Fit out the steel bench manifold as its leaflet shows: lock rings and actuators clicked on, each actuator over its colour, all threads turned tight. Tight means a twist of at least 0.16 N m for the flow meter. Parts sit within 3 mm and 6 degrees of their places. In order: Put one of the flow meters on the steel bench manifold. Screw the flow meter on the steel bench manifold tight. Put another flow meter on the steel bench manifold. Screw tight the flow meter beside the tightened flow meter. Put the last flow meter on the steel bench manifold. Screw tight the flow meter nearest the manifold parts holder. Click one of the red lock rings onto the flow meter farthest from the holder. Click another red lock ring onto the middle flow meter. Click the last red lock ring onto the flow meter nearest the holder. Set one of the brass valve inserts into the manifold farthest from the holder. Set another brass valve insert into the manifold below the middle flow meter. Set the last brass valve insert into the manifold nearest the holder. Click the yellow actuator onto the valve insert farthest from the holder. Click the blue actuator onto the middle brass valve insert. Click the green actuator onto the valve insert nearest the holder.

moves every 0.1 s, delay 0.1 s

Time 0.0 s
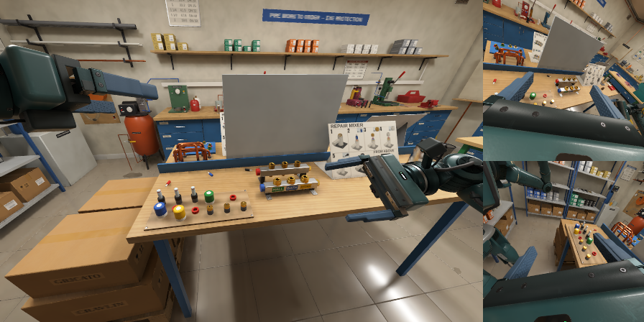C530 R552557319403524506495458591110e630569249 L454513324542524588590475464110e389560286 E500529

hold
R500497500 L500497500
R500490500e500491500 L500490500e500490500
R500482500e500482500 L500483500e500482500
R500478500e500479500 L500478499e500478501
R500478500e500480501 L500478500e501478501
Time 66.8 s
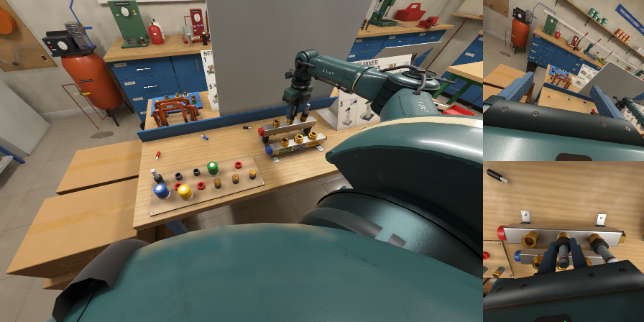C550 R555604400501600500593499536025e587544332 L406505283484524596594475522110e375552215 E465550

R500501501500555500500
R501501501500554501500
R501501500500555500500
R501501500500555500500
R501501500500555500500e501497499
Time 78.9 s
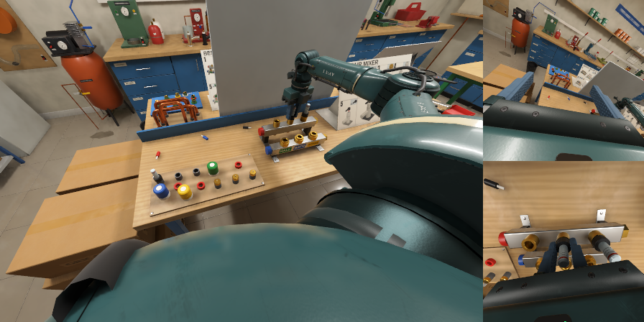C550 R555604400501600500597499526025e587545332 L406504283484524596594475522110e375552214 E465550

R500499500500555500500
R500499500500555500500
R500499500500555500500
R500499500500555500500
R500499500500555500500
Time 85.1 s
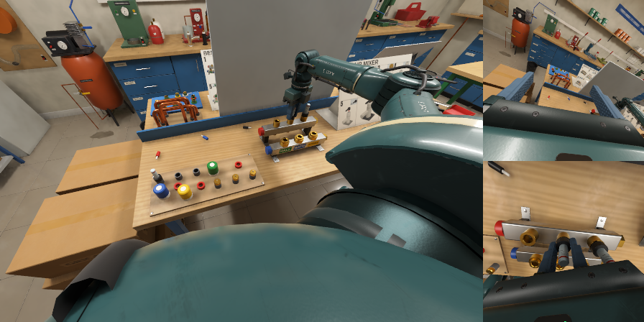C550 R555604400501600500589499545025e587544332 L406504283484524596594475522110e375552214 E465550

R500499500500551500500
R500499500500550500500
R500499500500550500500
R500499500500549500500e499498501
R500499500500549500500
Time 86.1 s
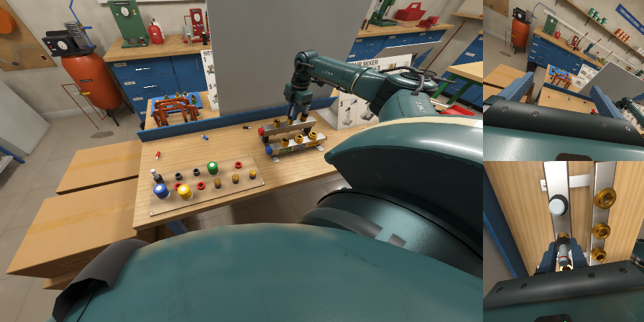C550 R555604400501600499537499407026e586545332 L406505283484524596594475522110e375552214 E465550

R500499500500522500500
R500499500500513500500
hold
hold
hold
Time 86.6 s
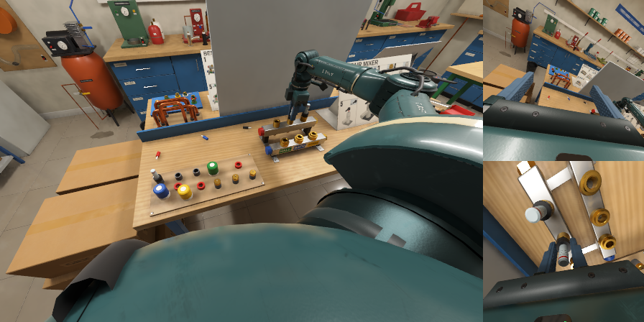C550 R555604400501600499506499400025e586545332 L406505283484524596594475522110e375552214 E465550

hold
hold
R500498500
hold
hold
R500498500500501500510
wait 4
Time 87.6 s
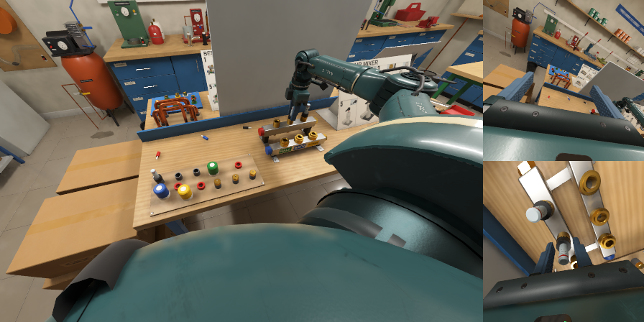C550 R555604400501600499505499400035e587545332 L406505283484524596594475522110e375552214 E465550

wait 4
R500501500
hold
R500501500
hold
hold
R500488500500500500506
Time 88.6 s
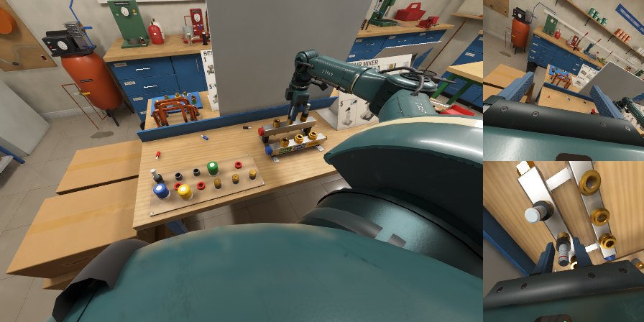C550 R555604400501600499505499400035e586545332 L406505283484524596594475522110e375552214 E465550

R499476499
R492468496501498500500
R483468491501494500500
R470478486503488500500
R459492481506481499500e503494499
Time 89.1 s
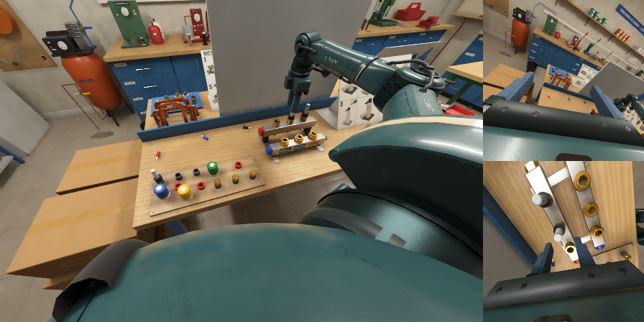C550 R548590396501600502515501401041e587542332 L406505283484524596594475522110e375552214 E465550

R456500480508476499500e502496499
R458502481509474499500e501501499
R458503481509474499500
R458503481509474499500
R457504481509473499500
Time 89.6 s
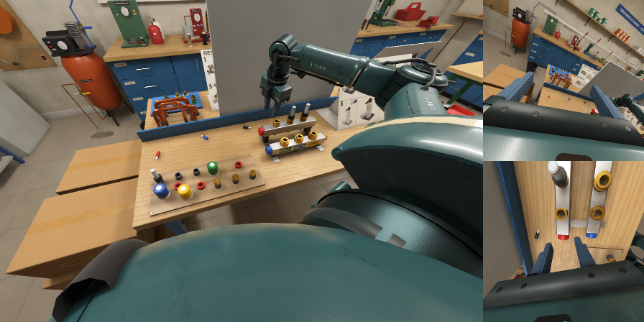C550 R526590387499599517555515418041e587541332 L406504283484524596594475522110e375552215 E465550

R457504480509473499500
R456503480508473499500
R456503480507473498500
R455504479506473497500
R455504478505473497500
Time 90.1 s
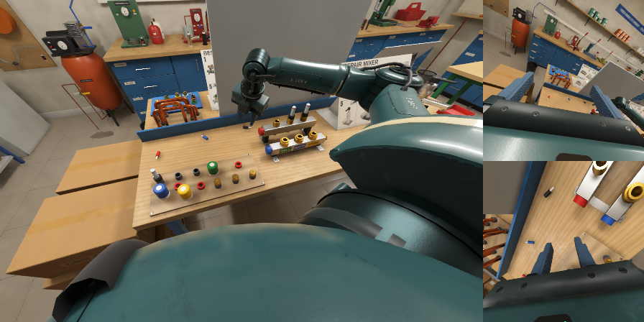C550 R500592375489595530591522464041e578544337 L406504283484524596594475522110e375552215 E465550

R455504477504472496500e471501512
R455504477503472496500
R455504477501473495500
R455504476500473494500
R457504476499473494500
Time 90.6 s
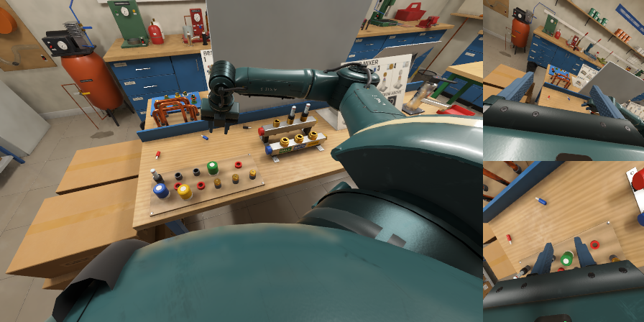C550 R475595362483595526598513516041e560545343 L406504283484524596594475522110e375552215 E465550

R458504476498473493500
R459504477497473492500
R459504477497473492500
R459504477496474492500
R460504477496474492500
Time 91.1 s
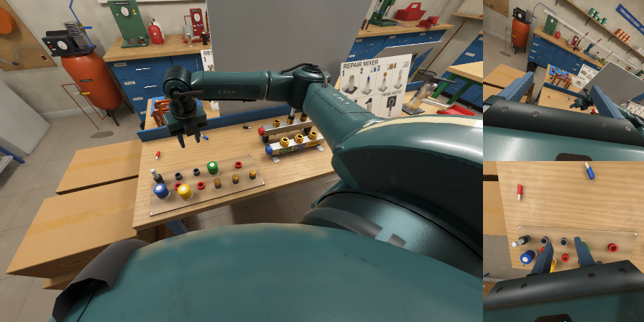C550 R452597349488599512578502562041e534546344 L406504283484524596594475522110e375552215 E465550

R460504477496473492500
R461505477496474492500
R461506477496477493500
R462507479497480495500
R469510483498487497500
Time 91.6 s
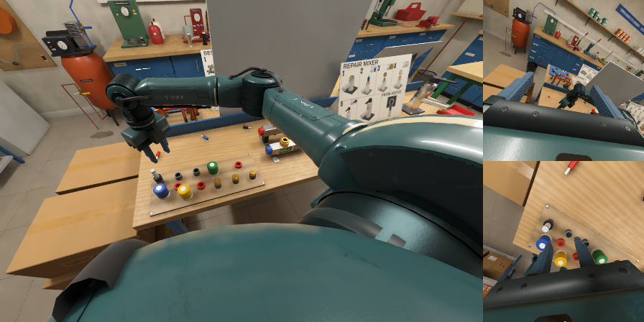C550 R431600337499600501543500590041e507545335 L406504283484524596594475523110e375552215 E465550

R477513488499493498500
R488514494500496500500
R496514498
R500509501
R500503501
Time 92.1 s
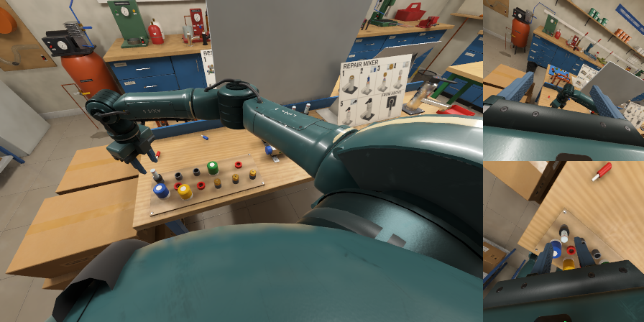C550 R424607333501600500536500593041e499548330 L406504283484524596594475522110e375552214 E465550

hold
hold
hold
R501507501
R501516501
R501524501
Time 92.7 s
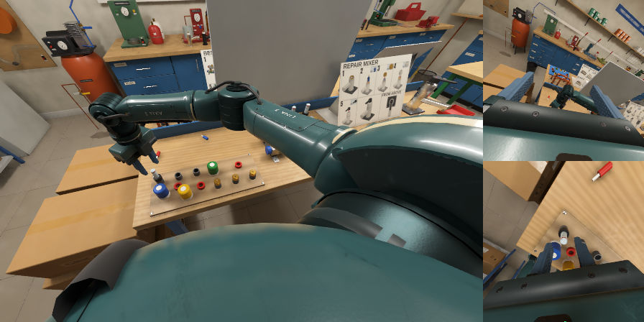C550 R424610334500600500536500593041e499550330 L406504283484524596594475522110e375552215 E465550

R500529500
R500528500
R500523500
R499516499
R500510499
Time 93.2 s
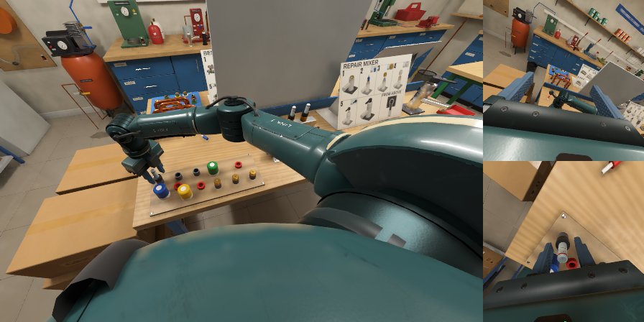C550 R424623334500600500536500593041e498556327 L406504283484524596594475522110e375552215 E465550

hold
hold
R500500501
R500500500500500499460
R500500500500500499460
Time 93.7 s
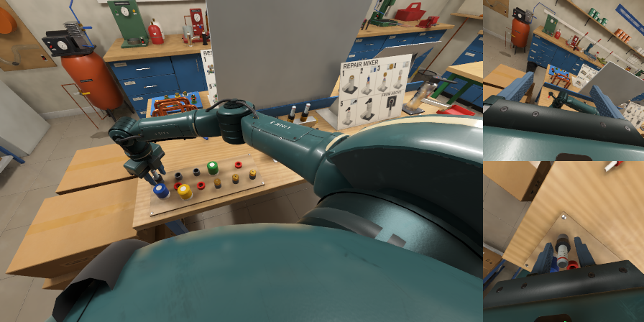C550 R425624333501600500536500593037e498557327 L406504283484524596594475522110e375552215 E465550

R500500500500500500463
hold
hold
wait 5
R500488500
R501475501
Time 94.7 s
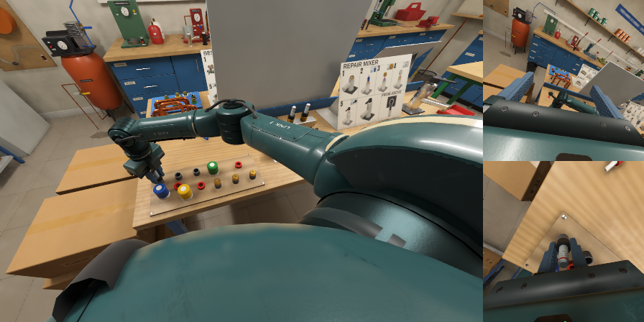C550 R425624333501600500536500593025e499556327 L406504283484524596594475522110e375552215 E465550

R510467506500497500500
R522468512500493500500
R535475519500486500500
R543484523500480500500
R547489525500476500500
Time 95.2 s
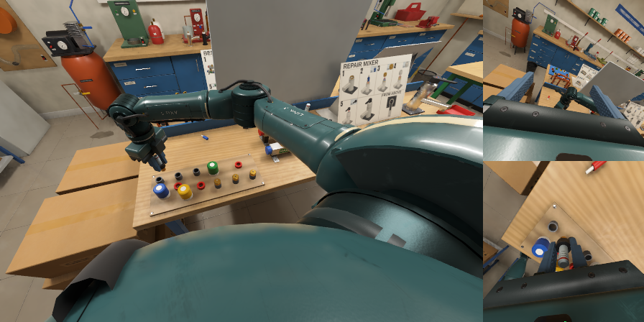C550 R436609340500600501521499598025e514549338 L406504283484524596594475522110e375552215 E465550

R547491525500475500500
R547491525500474500500
R546492525500474499500
R547492526500474499500
R547492525500475500500
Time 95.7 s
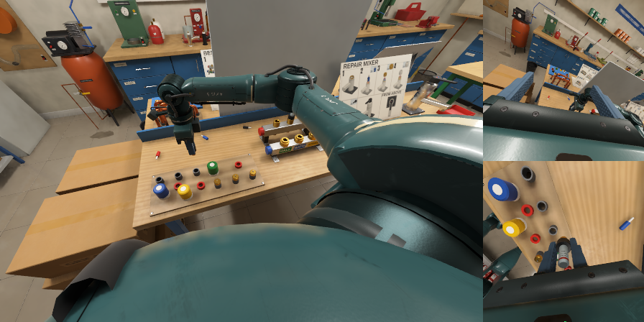C550 R462604354500600501473499596025e539545345 L406504283484524596594475522110e375552214 E465550

R547492525500475500500
R547492525500474499500
R546492525500474499500
R546492526500474500500
R547492526500474500500
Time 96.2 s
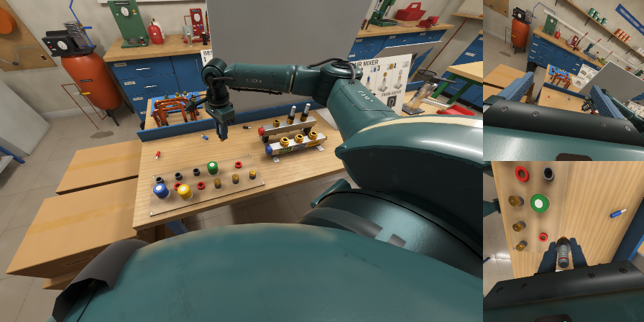C550 R488599368500600500431500572025e562543343 L406504283484524596594475522110e375552215 E465550

R547492525500475499500e530493492
R547492525500474499500e528493491
R547492526500474500500e527494490
R547492525500474500500
R547492525501474499500
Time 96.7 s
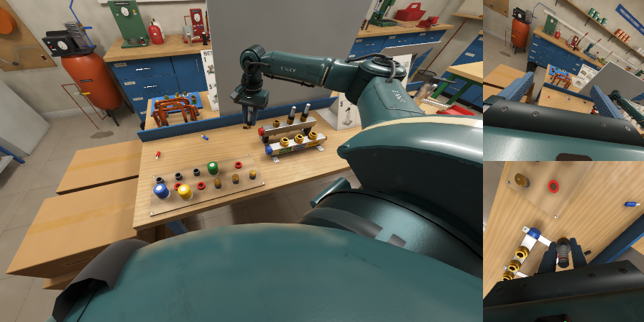C550 R514595382499600499405499532025e577540338 L406504283484524596594475522110e375552214 E465550

R545494524501476499500
R542495523500480500500
R535499520500486500500
R528504515501492499500
R517509509501496499500
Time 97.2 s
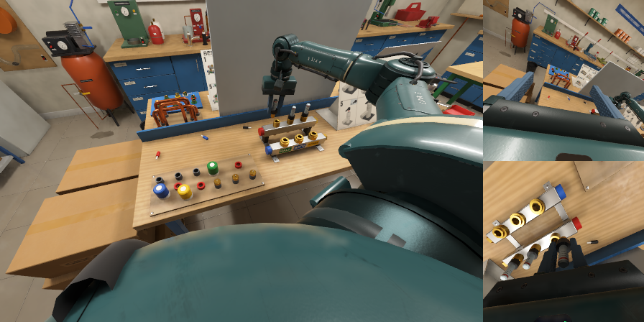C550 R536593393499600499400499496025e583539334 L406504283484524596594475522110e375552214 E465550

R507512504
R501508501
R499503500
R499501499
hold
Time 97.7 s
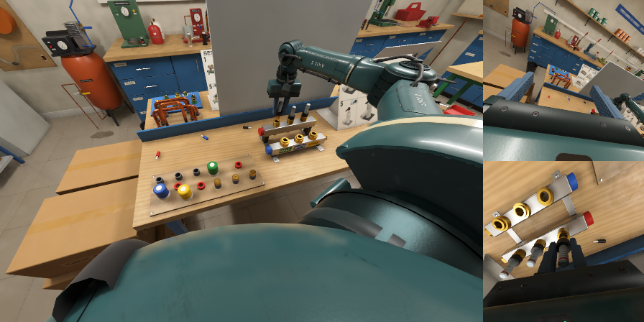C550 R539597395500600500400500494025e584540334 L406504283484524596594475522110e375552214 E465550

hold
hold
R500503500
R501507499
R501509499
R500508500
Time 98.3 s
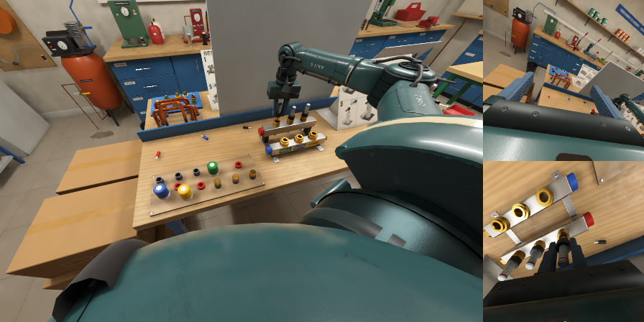C550 R539599395500600500400500494025e584541334 L406504283484524596594475522110e375552214 E465550

R500509500
R500510500
R500508500
R500505500
R500503499
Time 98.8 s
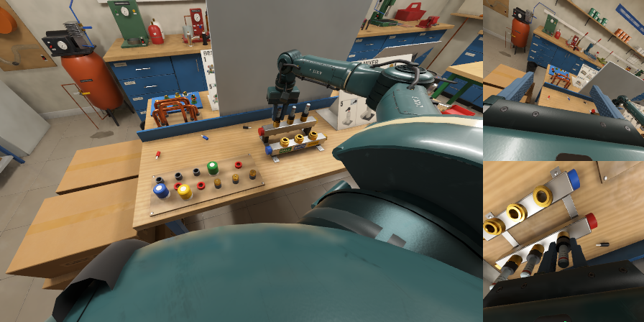C550 R539603395500600500400500494025e584542334 L406504283484524596594475522110e375552214 E465550

hold
hold
R500500500
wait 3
R500501499500507500500
R500502499500515500500
R500502499499526500500
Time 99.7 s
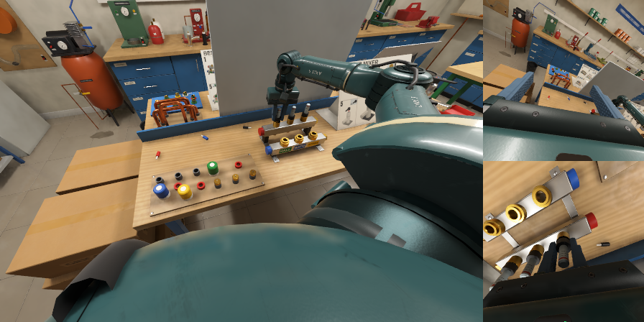C550 R539603395500600500400500501025e584542334 L406504283484524596594475522110e375552214 E465550

R500502499499537500500
R500502499500546500500
R500502499499552500500
R500502499499555501500
R500502499500555500500
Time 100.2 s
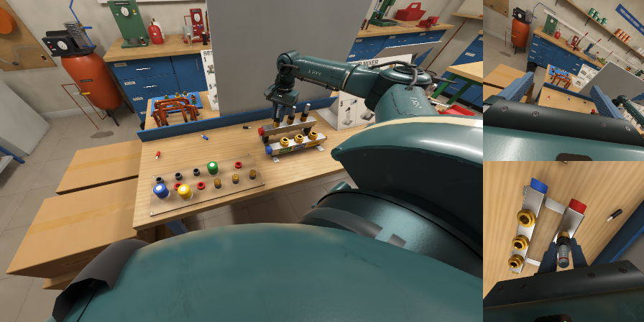C550 R539603395500600500431500572025e583543334 L406504283484524596594475522110e375552215 E465550

R500502500500555500500
R500502500500555500500e499498501
R500502500500555500500
R500502500500555500500
R500502500500555500500
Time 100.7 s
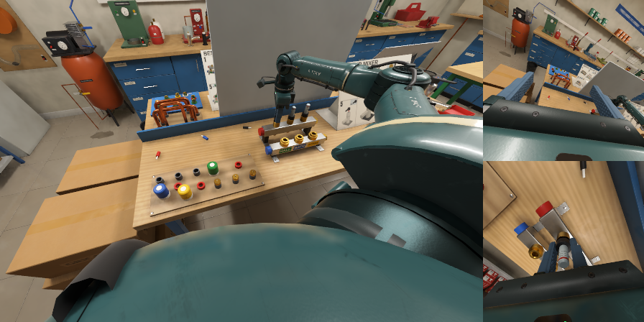C550 R539604395501600500527500596025e583543335 L406504283484524596594475522110e375552215 E465550

R500502500500555500500
R500502500500555500500
R500501500500555500500
R500501500500555500500
R500501500500555500500e500499500
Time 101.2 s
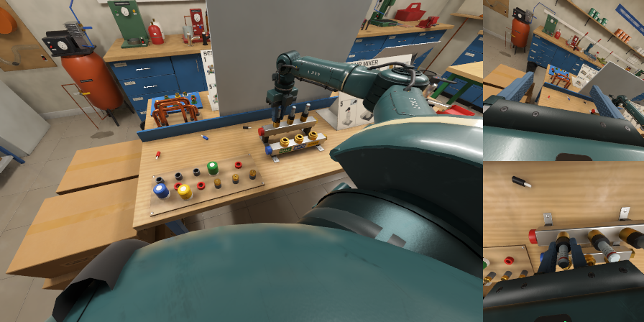C550 R539604395501600499597499525025e583543335 L406504283484524596594475522110e375552214 E465550

R501501500500555500500
R501501500500554500500
R501501500500555500500
R501501500500555500500
R501501500500555500500e500497501
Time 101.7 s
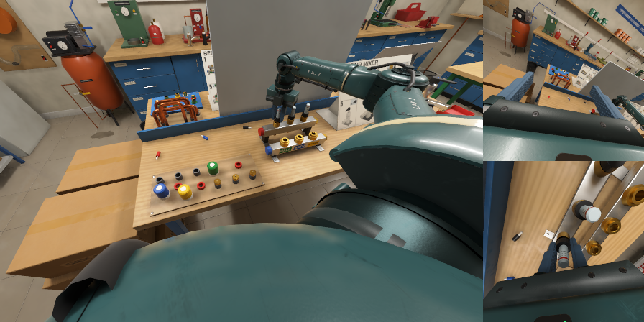C550 R539604395501600499571499429025e583543335 L406505283484524596594475522110e375552214 E465550

R501501500500553500500
R501501500500549500500
R501501500500543500500
R501501500500531500500
R501501500500519500510
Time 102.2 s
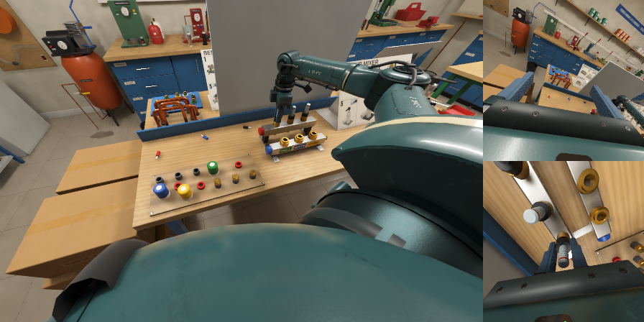C550 R539603395500600499489499401025e583542334 L406504283484524596594475522110e375552215 E465550

R501501500500503500500
R500500500500488500500
R499499500500474501500
R498500500500463501500
R499500500500454500500
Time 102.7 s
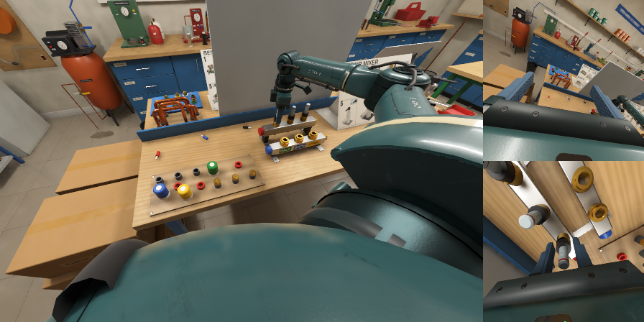C550 R539604395500600499506499400035e583543334 L406504283484524596594475522110e375552215 E465550

R500500500500448500500
R500500500501445500500
R500500500501445500500
R500500500500445500500e499497501
R500500500500446500500
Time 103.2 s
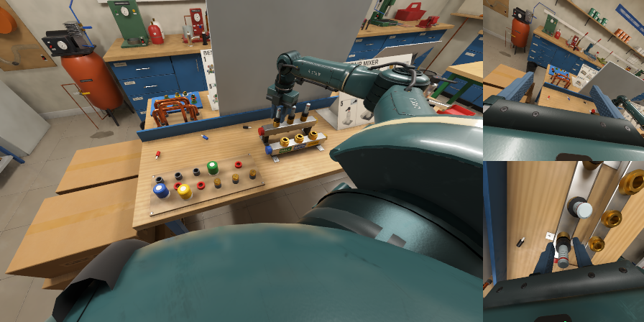C550 R539604395500600499587499451035e583543335 L406504283484524596594475522110e375552215 E465550

R500500500500446500500
R500500500500445500500
R500500500500445500500
R500500500500445500500
R500500500500445501500
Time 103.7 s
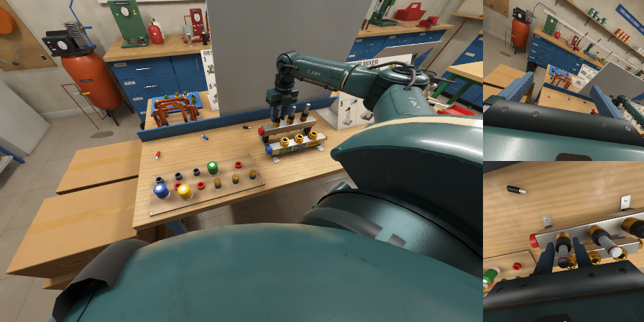C550 R539604395501600499587500550035e583543335 L406504283484524596594475522110e375552215 E465550

R500500500500446501500
R501500500501446500500
R500500500501445500500e501496500
R500500500500445500500
R500500501500445500500
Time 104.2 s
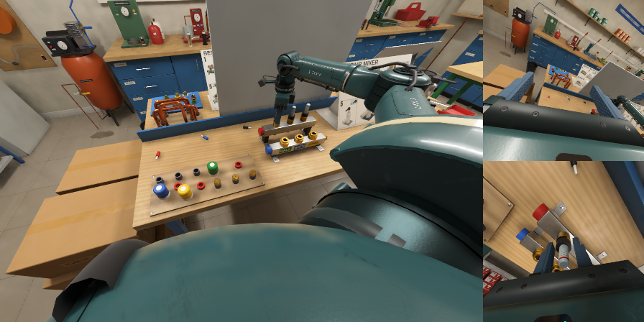C550 R539604395501600500501500600035e583542334 L406504283484524596594475522110e375552214 E465550

R500500500500445500500
R500500500500445500500
R500500500500446500500
R500500500500447500500
R500500500500451500500
